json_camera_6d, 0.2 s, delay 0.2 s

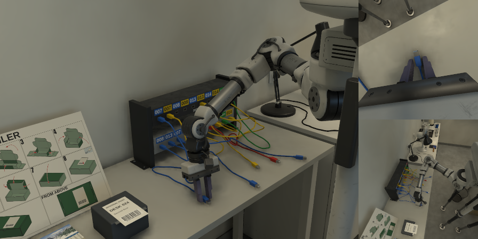R 79 241 1205, 14 97 21, -85 23 -47, 24. Camera 1457, -3 -93 -38
{"arm": {"position": [0.079, 0.241, 1.205], "rotation": [0.502, 0.116, -0.857, -0.854, 0.226, -0.469], "gripper": 0.024}}

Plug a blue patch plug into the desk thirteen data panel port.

{"arm": {"position": [0.079, 0.238, 1.204], "rotation": [0.503, 0.118, -0.856, -0.853, 0.225, -0.470], "gripper": 0.000}}
